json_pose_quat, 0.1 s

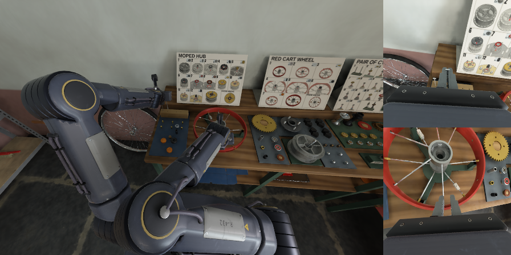R 412 -112 107, 41 -25 -88, -3 -97 26, 15. L 659 217 187, 83 3 -56, 5 -100 3, 2. Base. Head 5 52. Camera 47 8 679, 61 5 -79, 9 -100 0
{"right": {"position": [0.412, -0.112, 0.107], "rotation": [0.131, 0.969, 0.015, 0.211], "gripper": 0.015}, "left": {"position": [0.659, 0.217, 0.187], "rotation": [0.001, 0.881, 0.030, 0.471], "gripper": 0.002}, "base": [0.000, 0.000, 0.000], "head": [0.087, 0.906]}

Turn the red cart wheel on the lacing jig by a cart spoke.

{"right": {"position": [0.418, -0.117, 0.120], "rotation": [0.115, 0.969, 0.045, 0.212]}, "left": {"position": [0.653, 0.207, 0.198], "rotation": [0.005, 0.893, 0.057, 0.446], "gripper": 0.000}}
